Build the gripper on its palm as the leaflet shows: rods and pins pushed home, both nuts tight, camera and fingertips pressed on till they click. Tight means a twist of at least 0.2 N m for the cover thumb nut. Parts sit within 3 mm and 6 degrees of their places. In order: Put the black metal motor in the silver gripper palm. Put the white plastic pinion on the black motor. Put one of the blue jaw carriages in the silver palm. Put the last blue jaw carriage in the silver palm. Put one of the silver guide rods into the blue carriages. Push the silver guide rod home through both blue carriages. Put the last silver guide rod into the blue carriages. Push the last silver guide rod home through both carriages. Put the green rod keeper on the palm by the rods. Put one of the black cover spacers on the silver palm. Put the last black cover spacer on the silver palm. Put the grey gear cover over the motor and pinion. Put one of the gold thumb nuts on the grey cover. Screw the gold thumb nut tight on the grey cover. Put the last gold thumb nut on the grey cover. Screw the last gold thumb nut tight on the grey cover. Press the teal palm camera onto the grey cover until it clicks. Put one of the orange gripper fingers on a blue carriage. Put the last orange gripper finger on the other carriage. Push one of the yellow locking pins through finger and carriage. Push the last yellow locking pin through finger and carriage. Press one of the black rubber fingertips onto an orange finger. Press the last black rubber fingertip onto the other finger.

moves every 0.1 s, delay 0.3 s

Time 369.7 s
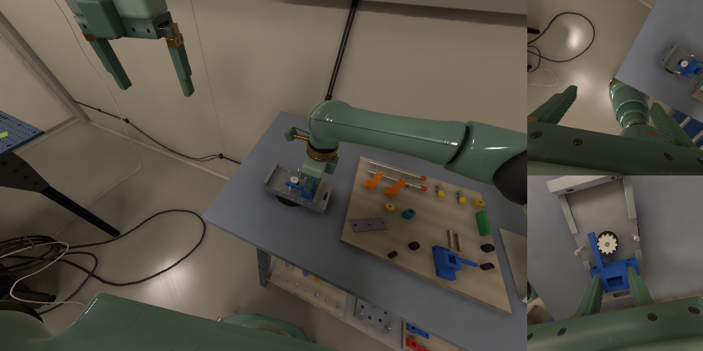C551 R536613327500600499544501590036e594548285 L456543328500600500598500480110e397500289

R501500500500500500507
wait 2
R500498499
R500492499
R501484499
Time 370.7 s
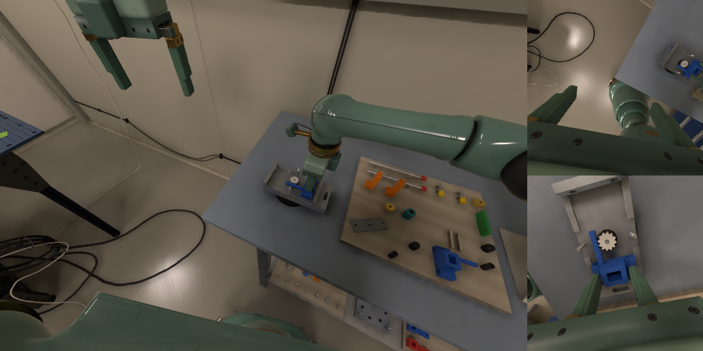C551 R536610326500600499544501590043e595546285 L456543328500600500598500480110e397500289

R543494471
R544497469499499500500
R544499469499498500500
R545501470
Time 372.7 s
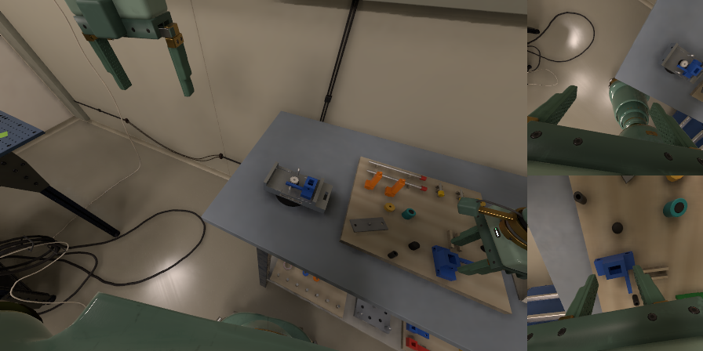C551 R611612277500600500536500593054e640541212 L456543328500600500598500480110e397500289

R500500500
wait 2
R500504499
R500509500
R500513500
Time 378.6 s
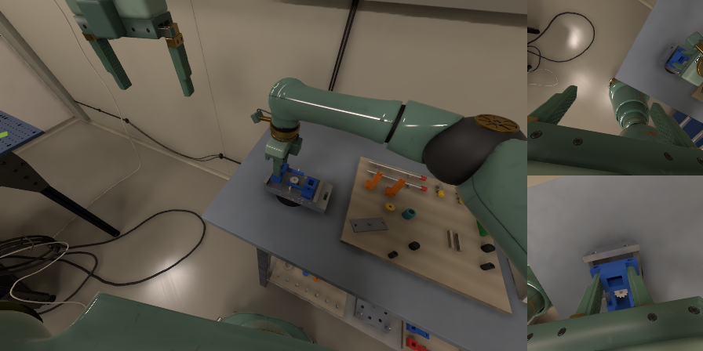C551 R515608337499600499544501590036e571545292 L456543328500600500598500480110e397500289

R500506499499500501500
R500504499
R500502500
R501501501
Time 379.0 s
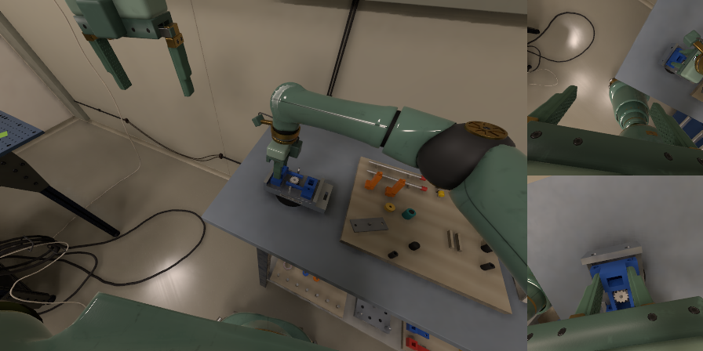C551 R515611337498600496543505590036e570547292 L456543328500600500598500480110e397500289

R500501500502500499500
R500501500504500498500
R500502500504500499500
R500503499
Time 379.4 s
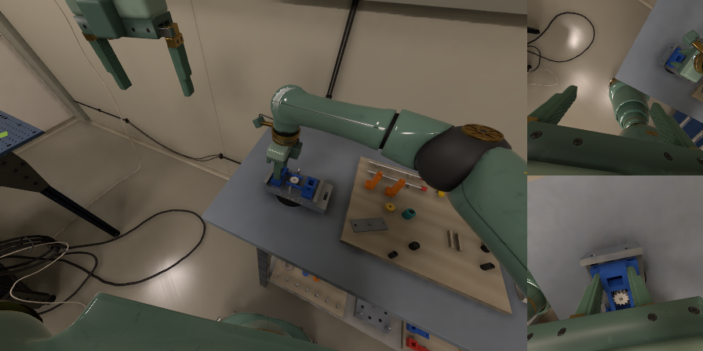C551 R515613337497600495544505590036e570548292 L456543328500600500598500480110e397500289

hold
hold
R501501500
R501500500500500499514
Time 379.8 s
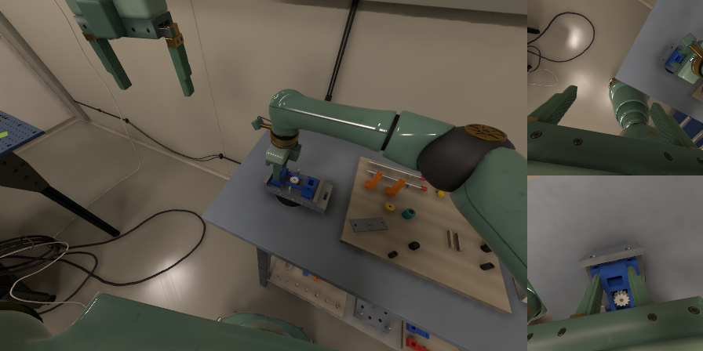C551 R515613337499600500544501590036e571548292 L456543328500600500598500480110e397500289

R500500500500500499507
R500498500
R500492499
R501484499
R504476500
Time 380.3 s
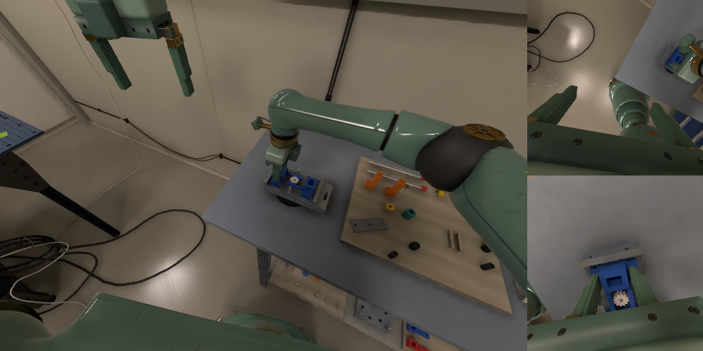C551 R515613337500600499544501590043e570548292 L456543328500600500598500480110e397500289

R509472500
R525475500
R541480501
R551487502
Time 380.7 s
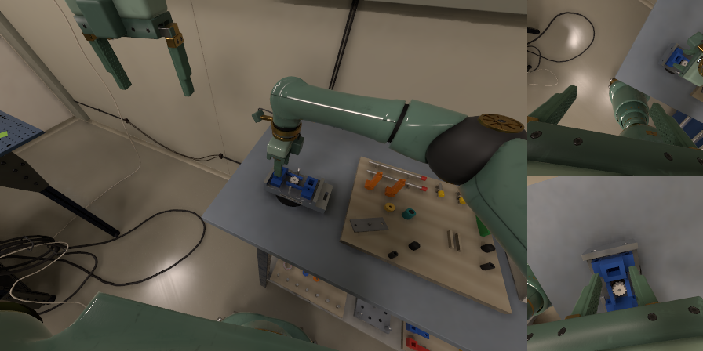C551 R516606337500600500544500590043e572545292 L456543328500600500598500480110e397500289

R553495502499500500483
R554500502
R554502502
R555502502500500500500
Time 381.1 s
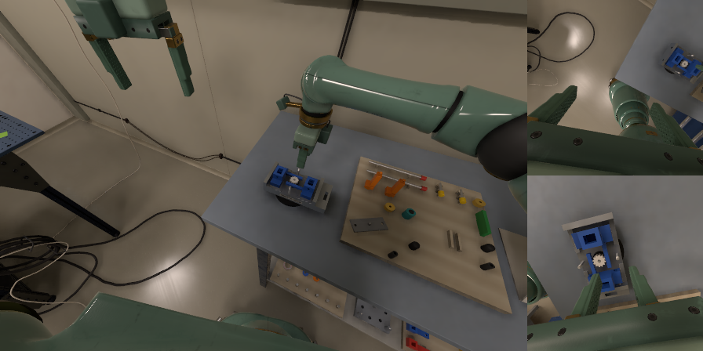C551 R533599338500600500544500590043e585540290 L456543328500600500598500480110e397500289

R555503502
R554503502
R553502502
R554502502
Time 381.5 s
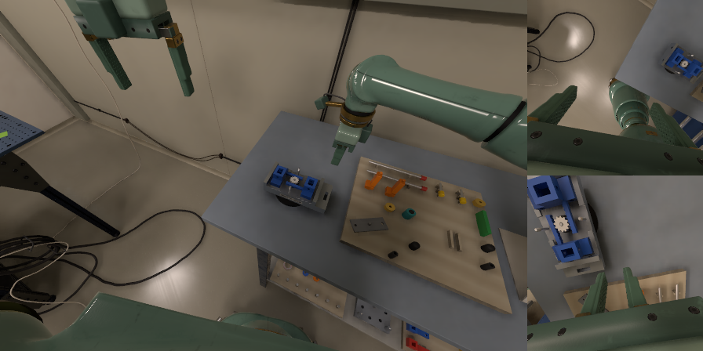C551 R553599339499600499544501590026e600541283 L456543328500600500598500480110e397500289

R554503501
R554503502
R554502502
R553503502
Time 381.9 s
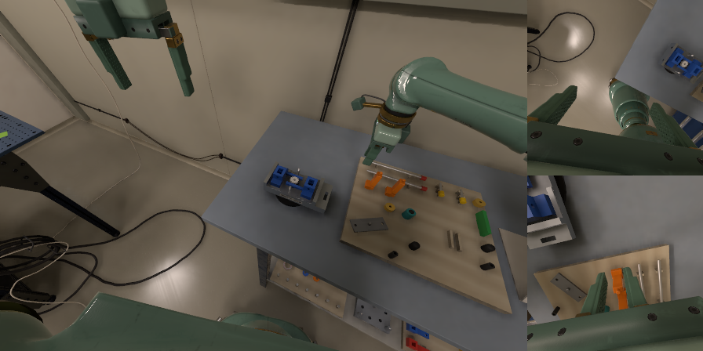C551 R576601340499600499543501590026e610543276 L456543328500600500598500480110e397500289

R554503502
R554505502
R552507502500501499500
R545513502
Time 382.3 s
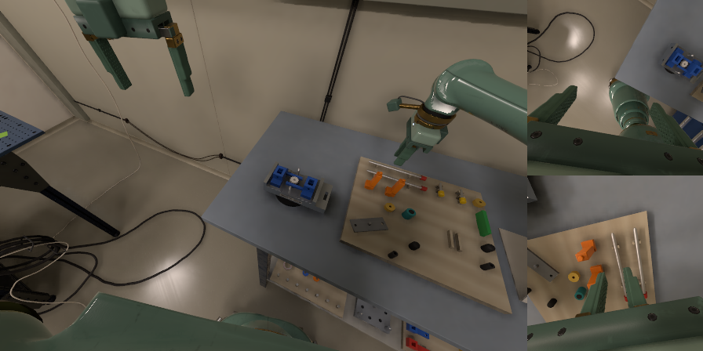C551 R602602341499600499543501590026e616545271 L456543328500600500598500480110e397500289

R534518502
R519519501
R506517501501500499500
R500509500
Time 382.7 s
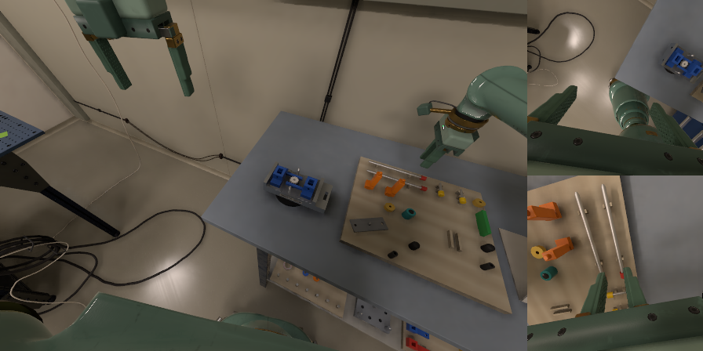C551 R623607342499600499544501590026e616547270 L456543328500600500598500480110e397500289

R499503500
hold
hold
R499506500
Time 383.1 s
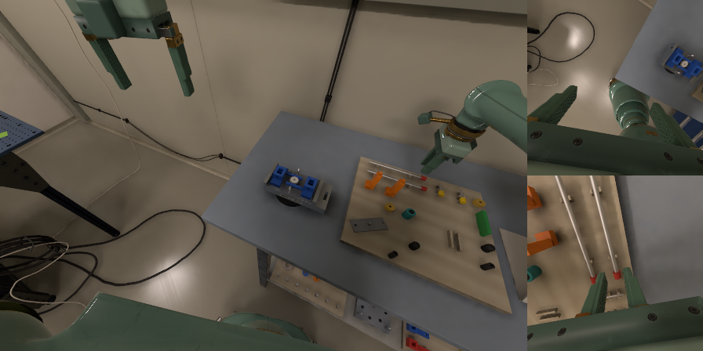C551 R626612342500600499544501590026e614550271 L456543328500600500598500480110e397500289

R500514500
R500520500
R499520499e496506502
R499517499
R500511500
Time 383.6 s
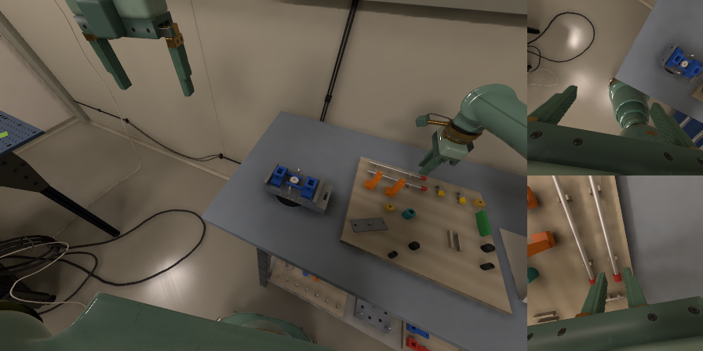C551 R626616343500600500544500590026e613552272 L456543328500600500598500480110e397500289

R500506500
hold
hold
R500499499500500500474
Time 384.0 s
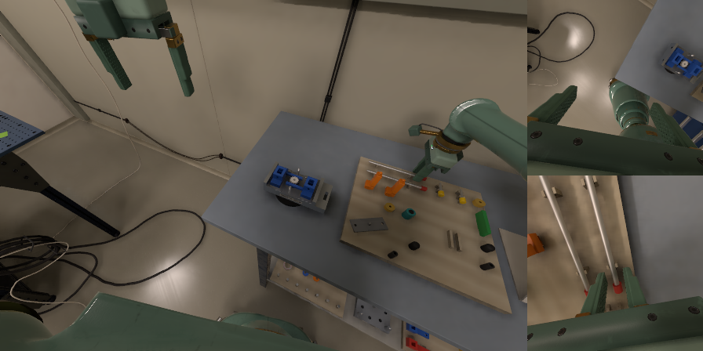C551 R626623343500600500544500590026e611554273 L456543328500600500598500480110e397500289

hold
hold
hold
R500499500
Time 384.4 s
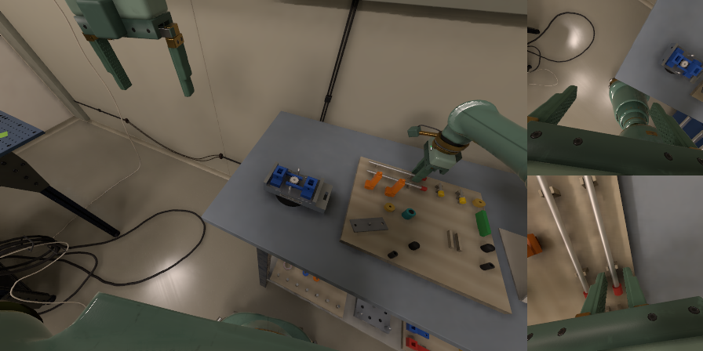C551 R626624342500600500544500590017e611554273 L456543328500600500598500480110e397500289

R500494500
R500488500
R500484499
R499484499
R500489500
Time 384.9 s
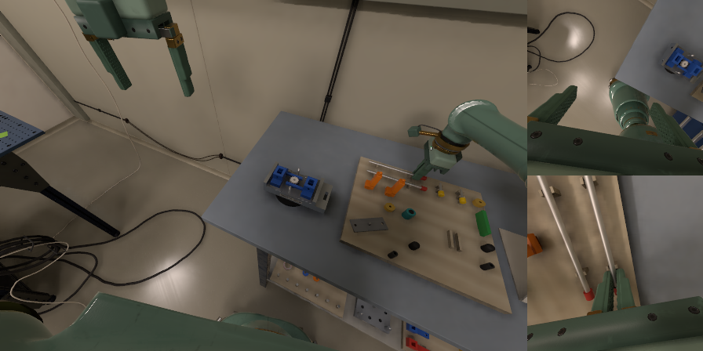C551 R626623342500600499544501590007e611554273 L456543328500600500598500480110e397500289

R500495500
hold
hold
R499492499
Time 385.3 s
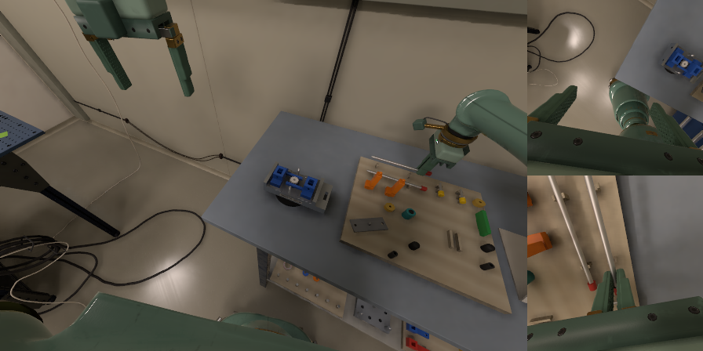C551 R626617343500600500544500590007e613552272 L456543328500600500598500480110e397500289

R498483498
R491473493
R483467486
R473470478
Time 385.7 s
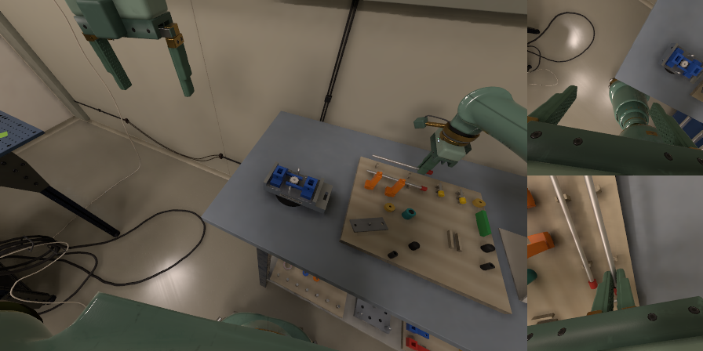C551 R626615342500600499544500590007e613551272 L456543328500600500598500480110e397500289

R465479472e521487476
R460489469e518490478
R459495468
R459501467
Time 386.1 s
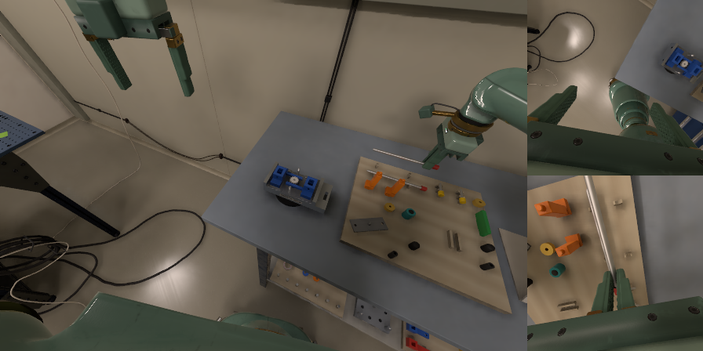C551 R619604337501600500544499590007e621546265 L456543328500600500598500480110e397500289

R459505468
R461513469
R463520471
R471528477
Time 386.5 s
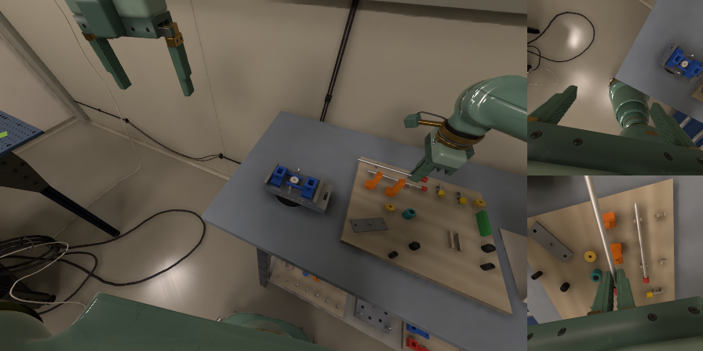C551 R600601322501600500544500590007e628543256 L456543328500600500598500480110e397500289

R479533484
R487527493
R492517499
R492507502
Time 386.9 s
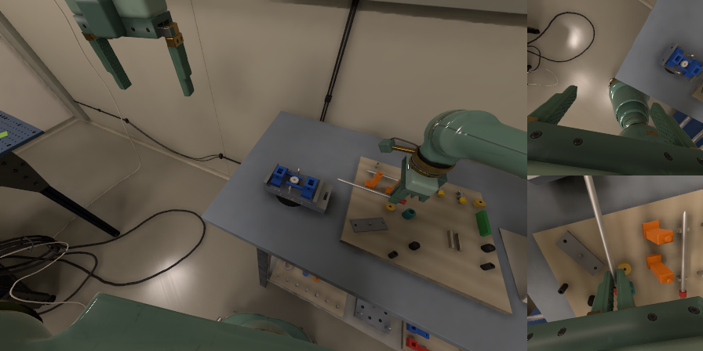C551 R586611312500600499544501590007e629546254 L456543328500600500598500480110e397500289

R491502503
R494499502
R498499501
hold
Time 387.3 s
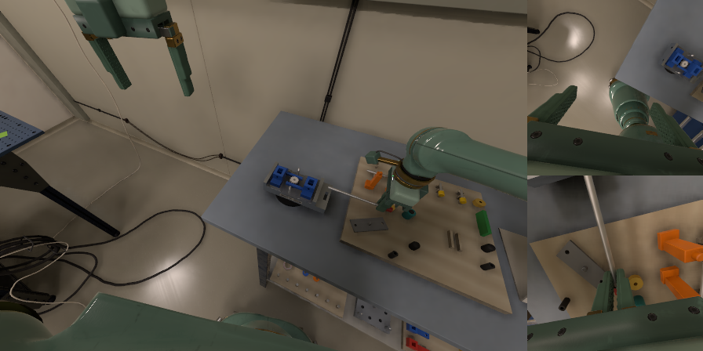C551 R582618311500600499544501590007e627550255 L456543328500600500598500480110e397500289

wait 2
R497499501
R495499502501500501500
R494499503
R494500502
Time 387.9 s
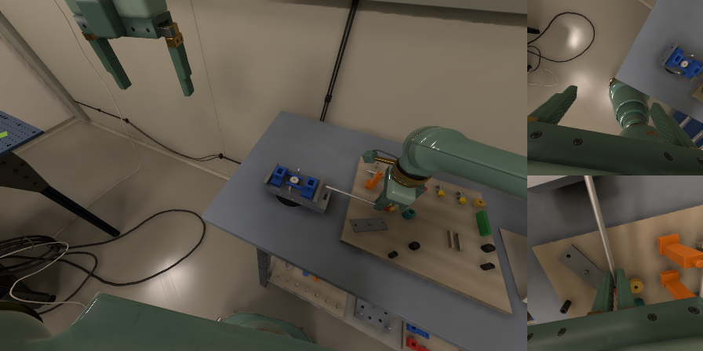C551 R581618312500600499544501590007e626551257 L456543328500600500598500480110e397500289

R494499502
R495499502
hold
R498499501
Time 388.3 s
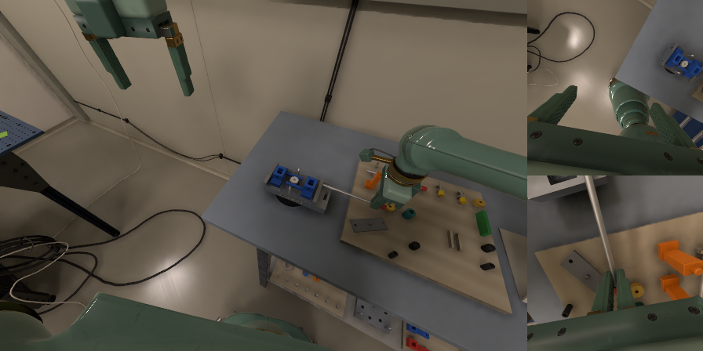C551 R579618313499600500544501590007e625551258 L456543328500600500598500480110e397500289

hold
R499499500
hold
hold
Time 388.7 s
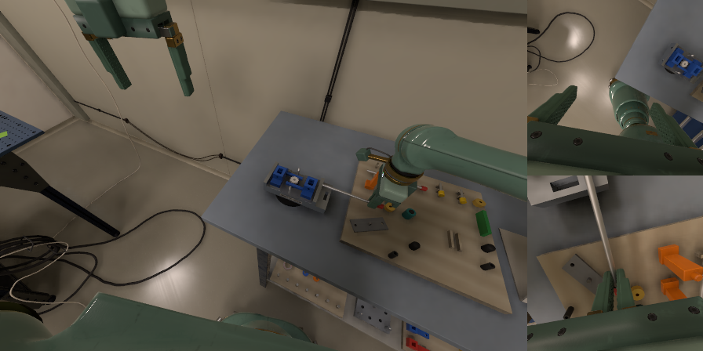C551 R578618314499600500544501590007e625551259 L456543328500600500598500480110e397500289

R494499502
R488499505
R484499508
R482499508
R481499508
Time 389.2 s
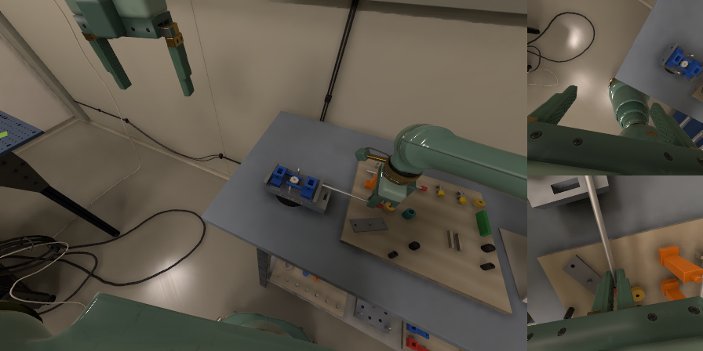C551 R577618314499600500544501590007e624551260 L456543328500600500598500480110e397500289

R482499509
R482499509
R481499508
R481499508
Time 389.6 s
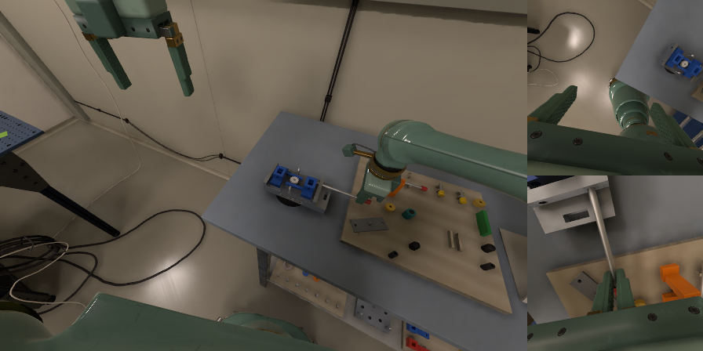C551 R569618318499600500544501590007e619552266 L456543328500600500598500480110e397500289

R482499508
R482499509
R483499508
R485499507
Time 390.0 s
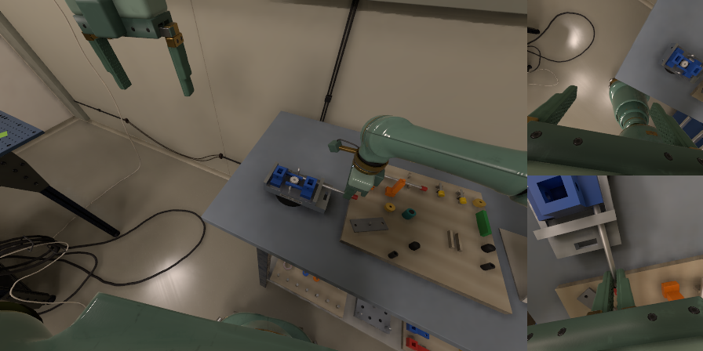C551 R562618321499600500544501590007e614552272 L456543328500600500598500480110e397500289

R487499506
R488499505
R491499504
R494499502
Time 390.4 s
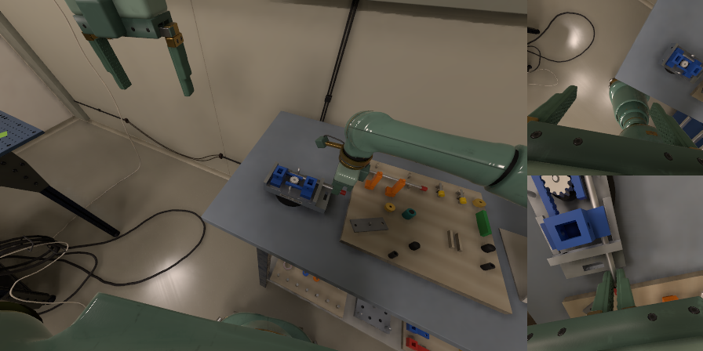C551 R555618325499600500544501590007e608552276 L456543328500600500598500480110e397500289

hold
hold
hold
R500499500500499500518
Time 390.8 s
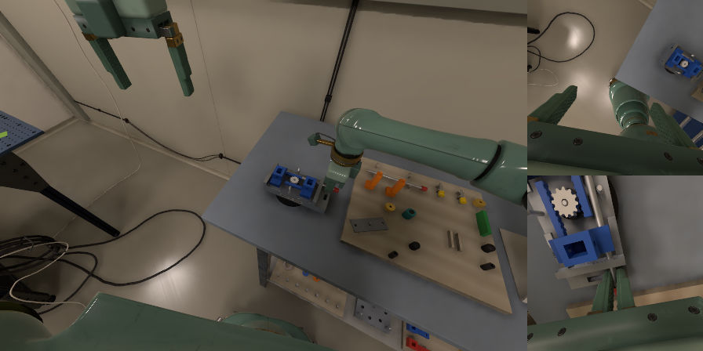C551 R551618327499600500544501590007e604552279 L456543328500600500598500480110e397500289

hold
R500499499500500500500
R500500499
R502500498
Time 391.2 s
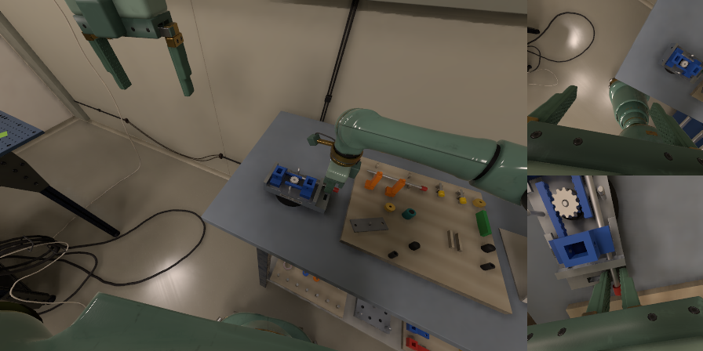C551 R551618327499600500544501590016e604552279 L456543328500600500598500480110e397500289

R507500496
R513500494
R517500491
R517499491
R514499492
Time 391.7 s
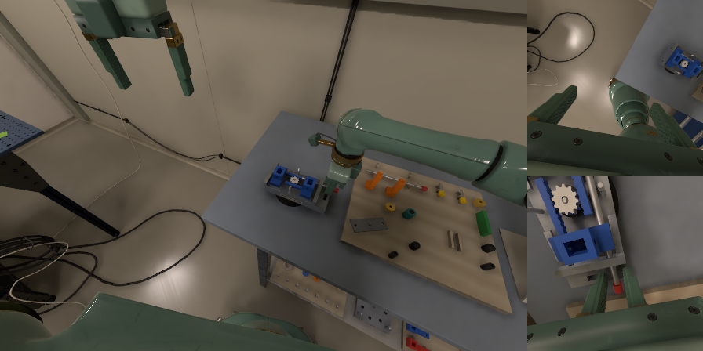C551 R552618326499600500544501590025e605552278 L456543328500600500598500480110e397500289

R510499495
hold
hold
R500500500500500500482
